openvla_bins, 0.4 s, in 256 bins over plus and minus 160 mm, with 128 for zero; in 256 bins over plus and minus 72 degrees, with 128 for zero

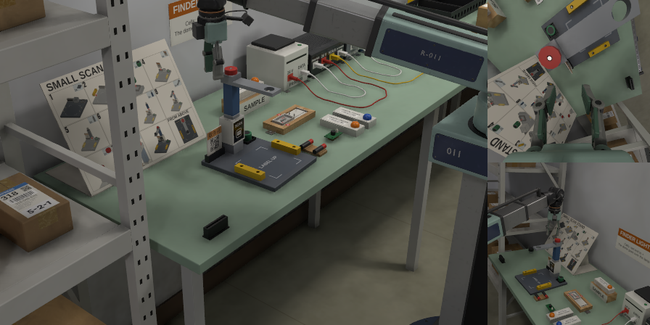R -76 -232 1776, 1 87 49, 41 45 -80, 46. Base. Camera 926, -1 -87 -49

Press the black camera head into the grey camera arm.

88 183 107 128 99 112 122 128 128 128
